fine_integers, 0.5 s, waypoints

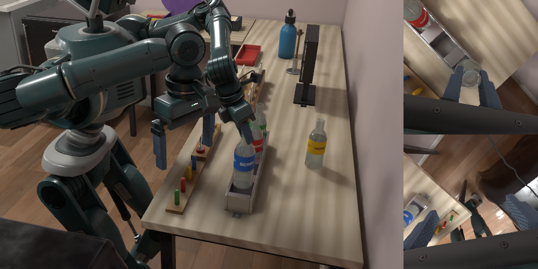R 402 -389 344, 0 0 -100, -50 -86 0, 110. L 477 -85 223, 31 22 -93, 58 -81 0, 25. Base. Camera 604 -1051 773, -22 84 -49, 97 26 2
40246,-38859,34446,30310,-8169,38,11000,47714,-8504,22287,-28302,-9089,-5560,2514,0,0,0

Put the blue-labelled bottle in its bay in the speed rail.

40241,-38849,34455,30309,-8170,40,11000,47691,-8326,18909,-28299,-9083,-5567,0,1,-1,0
